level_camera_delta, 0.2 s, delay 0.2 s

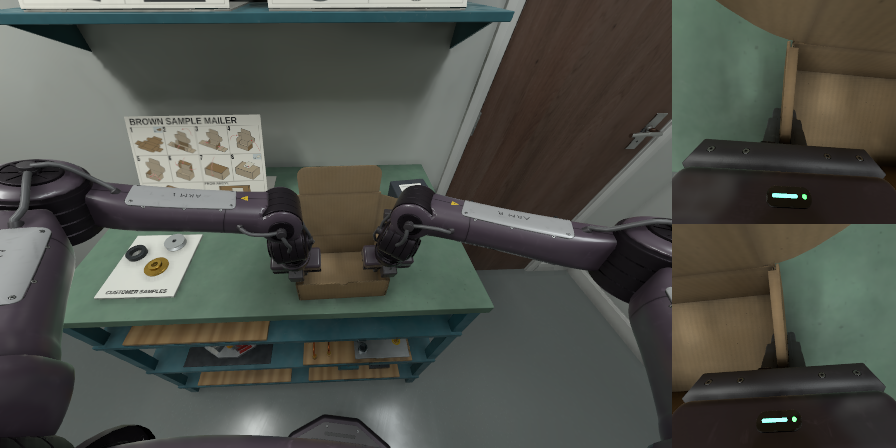R 117 556 375, -2 94 33, 100 0 5, 10. L -92 556 363, -2 94 33, 100 0 6, 9. Base. Head 6 46. Camera 578, 0 72 70, 100 0 0

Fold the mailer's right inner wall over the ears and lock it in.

R499500501503501500498 L501500502503501500491 B500500500
